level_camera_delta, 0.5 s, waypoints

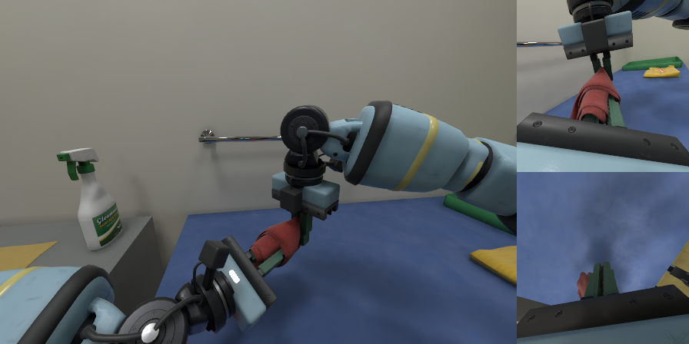R 83 232 306, 4 100 3, 67 0 -74, 4. L 40 230 275, 74 -5 68, 63 40 -66, 11. Base. Head -8 18. Camera 375, 0 31 95, 100 0 0

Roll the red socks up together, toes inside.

R501499500500500501499 L502500496507500506501 B500500500
